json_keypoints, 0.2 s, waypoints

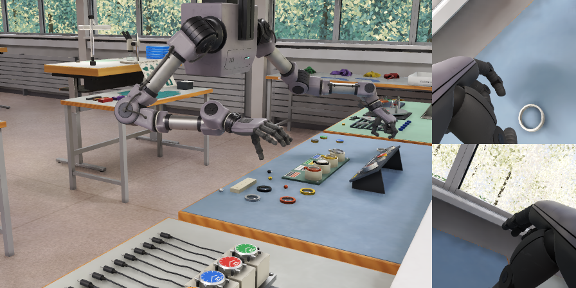R 364 -300 190, 61 13 -78, 79 -16 59, 96, tips 15 -12 123, 26 105 124, 5 106 125, -16 106 122, -40 102 103. L 508 607 56, 0 0 -100, -98 18 0, 29, tips 16 -16 108, 24 -76 109, 5 -44 74, -11 -40 66, -27 -38 60. Base. Camera 935 -1620 563, -49 84 -24, 86 51 1
{"right": {"points": [290.5, -316.0, 284.1, 317.5, -291.3, 155.9, 409.5, -309.4, 224.3], "thumb": [15.0, -12.1, 123.1], "index": [25.9, 105.4, 124.4], "middle": [5.0, 106.3, 125.3], "ring": [-16.1, 106.2, 121.7], "little": [-39.7, 102.0, 103.2]}, "left": {"points": [508.5, 607.7, 176.4, 484.4, 611.9, 56.5, 532.2, 602.9, 56.4], "thumb": [15.6, -16.3, 108.4], "index": [23.6, -76.2, 109.4], "middle": [5.0, -43.7, 74.2], "ring": [-11.3, -40.1, 66.3], "little": [-27.1, -37.8, 59.6]}, "base": [0.0, 0.0, 0.000]}

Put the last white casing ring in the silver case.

{"right": {"points": [290.5, -315.9, 284.1, 317.5, -291.1, 155.9, 409.4, -309.3, 224.3], "thumb": [15.0, -12.0, 123.1]}, "left": {"points": [507.2, 597.4, 145.0, 483.6, 601.7, 24.9, 531.7, 592.6, 25.1], "thumb": [15.7, -16.2, 108.2], "index": [23.6, -77.1, 109.6], "middle": [5.0, -43.7, 74.3], "ring": [-11.3, -40.1, 66.4], "little": [-27.1, -37.8, 59.7]}, "base": [0.0, -0.1, 0.000]}
